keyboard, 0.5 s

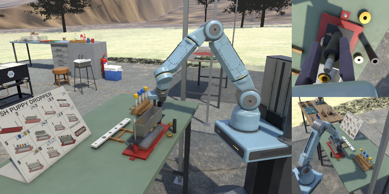R 74 455 1165, -4 94 35, 100 0 10, 30. Camera 596, -1 33 94, 100 2 0

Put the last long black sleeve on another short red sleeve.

> d4 r30 s1 z6
